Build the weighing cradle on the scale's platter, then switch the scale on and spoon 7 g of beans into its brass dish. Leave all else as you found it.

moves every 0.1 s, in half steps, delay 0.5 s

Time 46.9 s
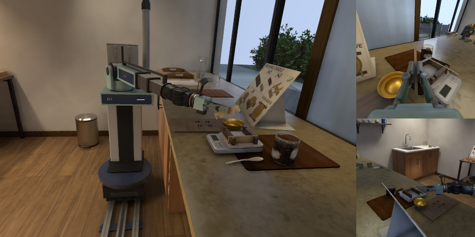C521 R554562445585507447448490415005e491557495

R512506468512460530500
R512506468513462533500
R512506470514464534500
R512510472514468536500
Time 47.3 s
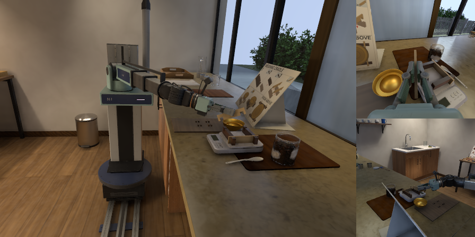C521 R557562439594519471473487405005e490551477

R510514476514472531500
R507518481511478528500
R504522487509486518500
R504518493504492511500
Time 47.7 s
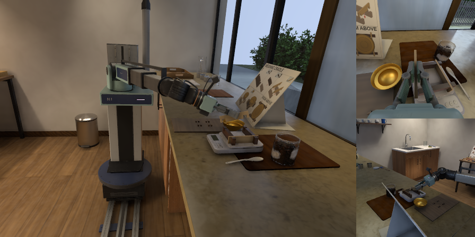C521 R559563435593536493496491401005e494544460

R502512496502496505500
hold
hold
hold
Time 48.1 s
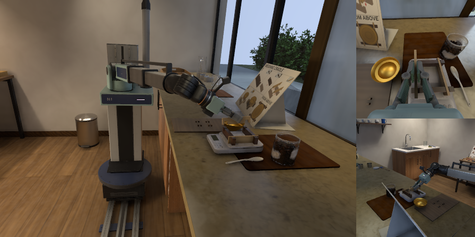C521 R560566431586551508511498401005e499539448

R500504500
R500510500501498498500
R500516500
R500522500
